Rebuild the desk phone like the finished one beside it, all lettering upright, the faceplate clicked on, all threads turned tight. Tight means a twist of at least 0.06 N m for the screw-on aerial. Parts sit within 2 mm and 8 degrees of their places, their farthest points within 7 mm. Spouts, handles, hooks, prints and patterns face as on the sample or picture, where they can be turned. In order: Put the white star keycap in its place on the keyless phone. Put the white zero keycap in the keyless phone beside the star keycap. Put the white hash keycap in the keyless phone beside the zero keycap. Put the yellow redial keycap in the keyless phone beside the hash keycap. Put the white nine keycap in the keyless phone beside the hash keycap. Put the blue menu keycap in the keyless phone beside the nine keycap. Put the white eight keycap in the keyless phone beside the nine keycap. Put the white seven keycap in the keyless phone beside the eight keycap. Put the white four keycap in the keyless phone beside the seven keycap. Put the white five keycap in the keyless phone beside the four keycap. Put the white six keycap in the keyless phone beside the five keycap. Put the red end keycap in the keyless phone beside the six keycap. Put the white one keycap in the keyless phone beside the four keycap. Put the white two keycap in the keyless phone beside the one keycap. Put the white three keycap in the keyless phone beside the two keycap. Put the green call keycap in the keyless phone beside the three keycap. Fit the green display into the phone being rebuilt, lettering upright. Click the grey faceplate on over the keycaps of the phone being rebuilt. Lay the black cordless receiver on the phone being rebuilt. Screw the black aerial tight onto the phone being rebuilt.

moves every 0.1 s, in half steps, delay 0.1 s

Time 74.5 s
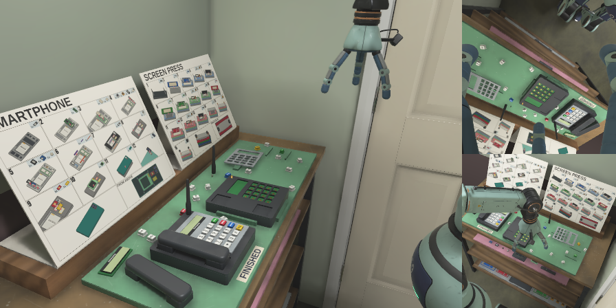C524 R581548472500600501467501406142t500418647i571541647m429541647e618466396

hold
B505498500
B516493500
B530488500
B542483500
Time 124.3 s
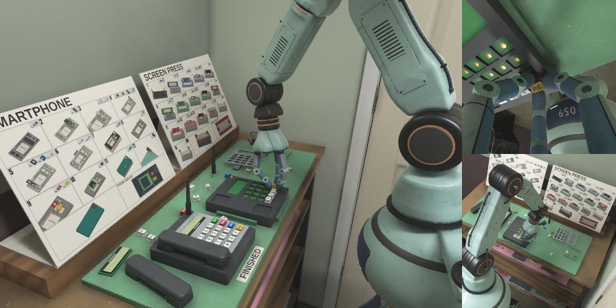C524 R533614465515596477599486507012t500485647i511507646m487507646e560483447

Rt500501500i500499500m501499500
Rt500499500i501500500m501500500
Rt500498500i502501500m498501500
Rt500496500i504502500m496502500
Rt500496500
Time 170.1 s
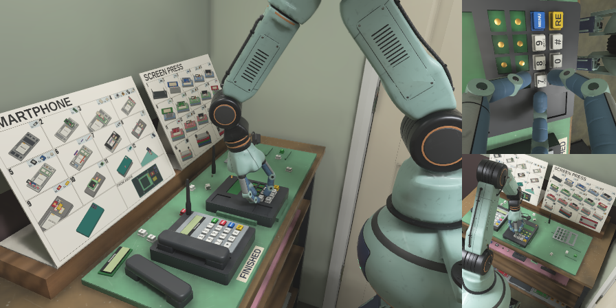C524 R520614449534594509556487418022t500480646i518509647m486510645e548486431

R500492500499500502500t500497502m494502503
R502480501496500502500
R505480503491502503500t500500501m499500501
R509488504486502507500t500502499m502498500
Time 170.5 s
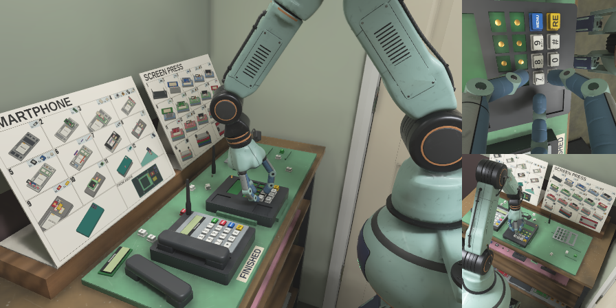C524 R520611449533594506556486418028t500477648i518509647m481512647e550485431

R511494505482502509500i499500499m502498499
R512496503479504510500t500502499
R514496505477504509500
R513496506479502510500i500501500
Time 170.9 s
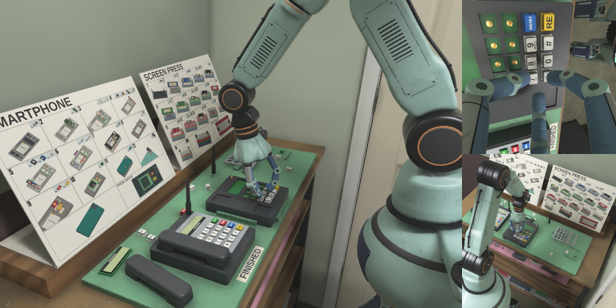C524 R522610449526596492555478420024t500480647i517509646m483510646e555482434

R512498503479504510500
R512498503480504508500
R508502503486502507500
R504510501
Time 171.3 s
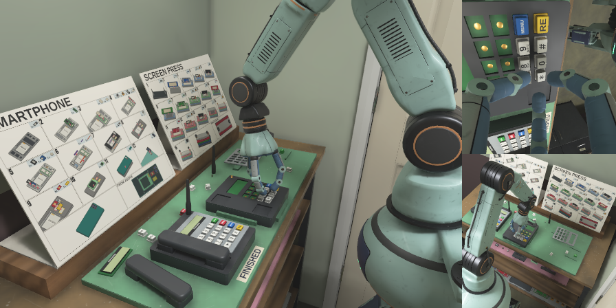C524 R525610450519595477555470422024t500480647i517510646m483510646e558481438

R502510497497500501500
R499504494
hold
R498500496
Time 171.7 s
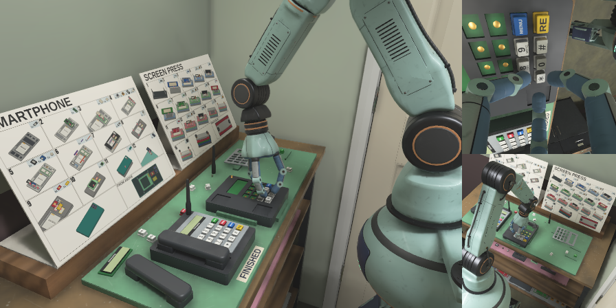C524 R525611449519595475556468423023t500480647i517510646m483510646e558482439

R497496498504500498500
R496492499507500497500
R493494500512498493500
R489500498517496492500
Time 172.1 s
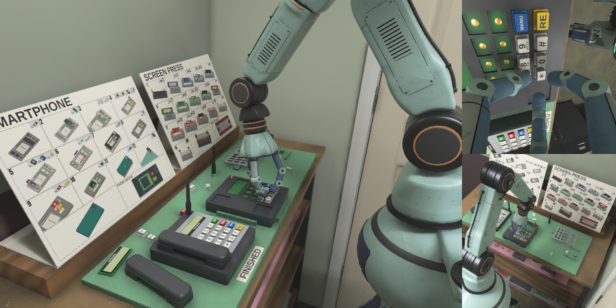C524 R524610449520595478555470422023t500480647i517510646m483510646e558481438

R488506497521496490500
R488506497521496490500
R487506498521496490500
R488506499521498490500
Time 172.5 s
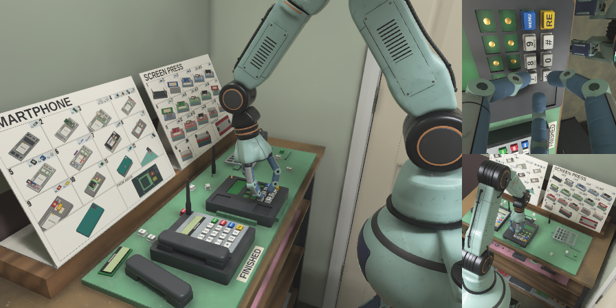C524 R522611449527596494556479420023t500480647i517510646m483510646e555482435

R489506498520498492500
R491506499517496492500
R494504498511498495500
hold
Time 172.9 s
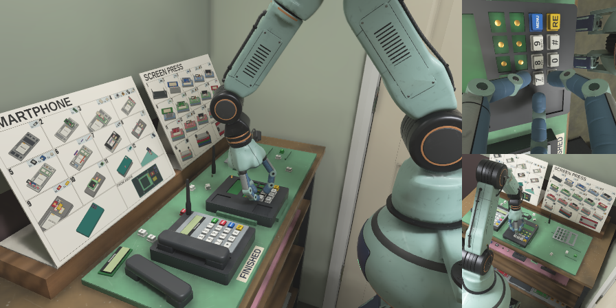C524 R520612449533594508556487418023t500480647i517510646m483510646e550485431

hold
R500500500500500500500
R500500500
R500494500
R500476500
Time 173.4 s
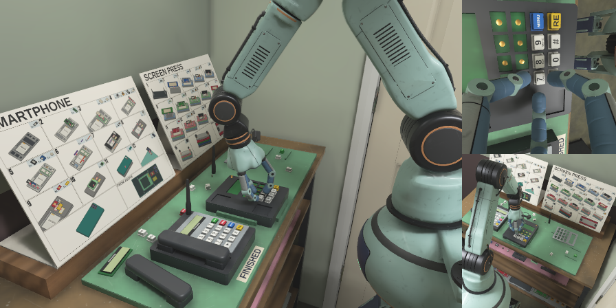C524 R519612449533594508556487418023t500480647i517510646m483510646e550485431

R495452497501498503500
R476426489500494507500
R457416478501490513500
R435428468501486520500
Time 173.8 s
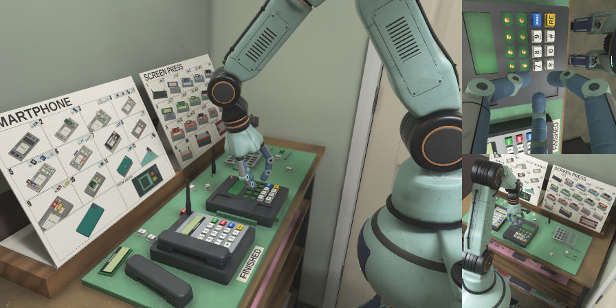C524 R516599447529595509559490420023t500480647i517510646m483510646e556480429

R421442460500482524500
R413452458501480527500
R411460456502480528500
R409466455504480529500
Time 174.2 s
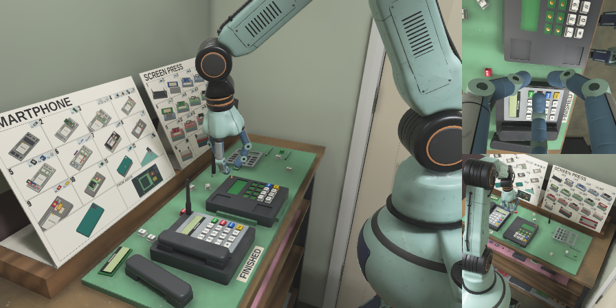C524 R498587438510599513570503429023t500480647i517510646m483510646e562476423

R409472455506478531500
R409482455507478529500
R408490454507478529500
R406500453509478530500
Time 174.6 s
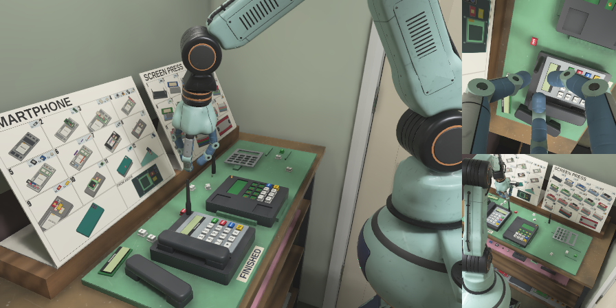C524 R477581428486597518578522442023t500480647i517510646m483510646e561477420

R411518456510480528500
R423550464509484526500
R439582473508486520500
R467604485504492512500
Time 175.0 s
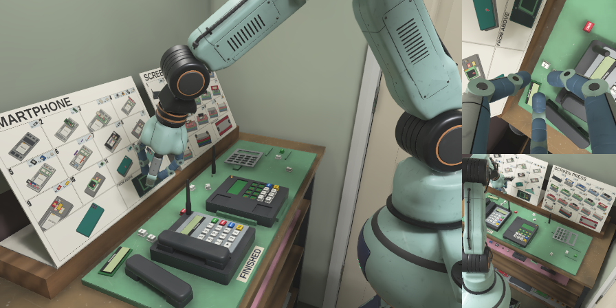C524 R458588419465591521579541455023t500480647i517510646m483510646e553481416

R489610495
R500586500
R502556501
R502526501
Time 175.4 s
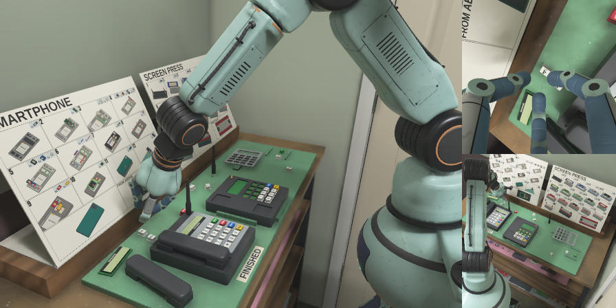C524 R455608418461590521579544458023t500480647i517510646m483510646e541491413

R502506501
hold
hold
R491514503500498500500
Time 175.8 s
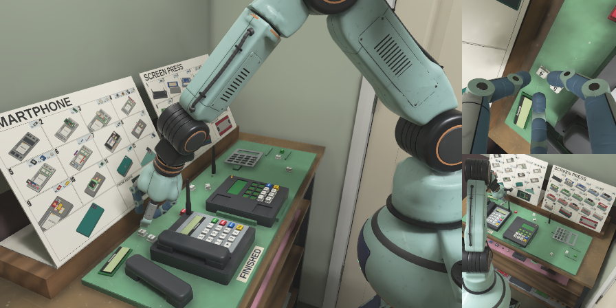C524 R455610418461590521579545458023t500480647i517510646m483510646e539492413

R481526506
R477536506
R481538504
R488534504
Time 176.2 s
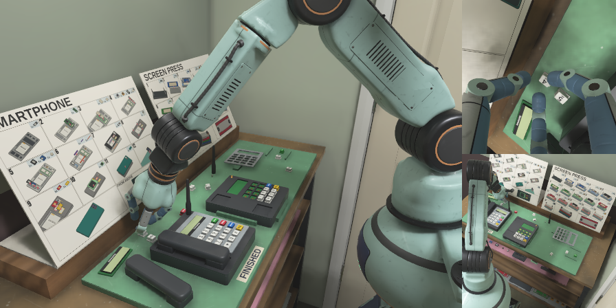C524 R451616419461590521579544458023t500480647i517510646m483510646e535496414

R496524502
R500512500
hold
hold
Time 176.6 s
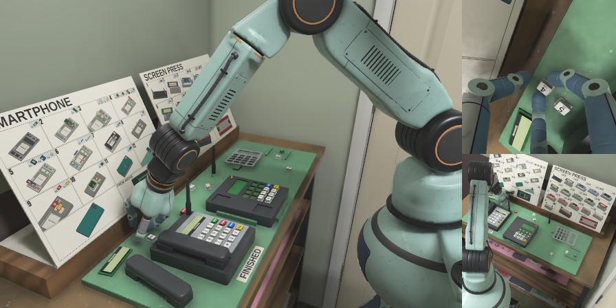C524 R450620419461590521579545458023t500480647i517509646m483509646e532500414

Rt500506500i496498501m504498501
hold
Rt500506500i496498500m504498500
Rt500502499i497499499m503499499
Rt500503499i496498498m504498498
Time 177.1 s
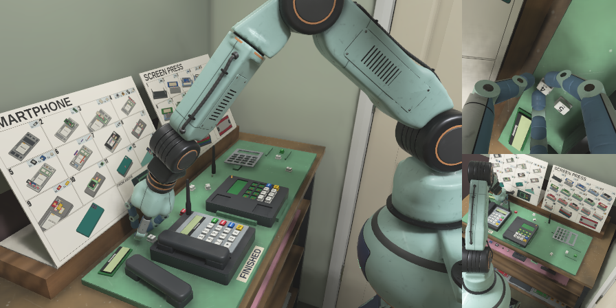C524 R450620419461590521579545458015t500486647i514508647m486507647e532500414

Rt500501500i497499500m502499500
Rm502499500
Rt500499500i497500500
Rt500499500m503500500
